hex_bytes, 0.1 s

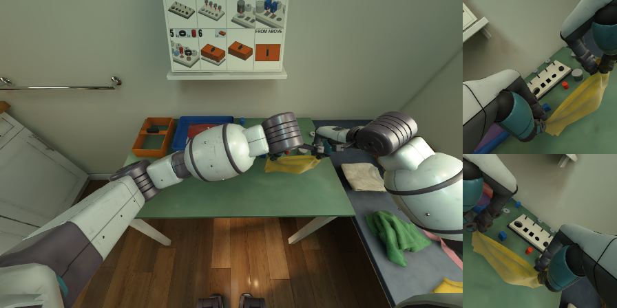R 327 502 387, 0 100 -1, -13 1 99, 0, tips 13 53 151, 27 63 155, 6 72 153. L 165 503 391, 1 100 0, -19 0 -98, 0, tips 18 -44 152, 29 -59 154, 6 -66 151. Base. Head 0 52. Camera 693, 0 79 61, 100 0 0

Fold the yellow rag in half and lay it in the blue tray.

8BC8317F7800800800FFF80080080080080080080080080073A8137FA800800800FFF800800800800800800800800800800800800800800
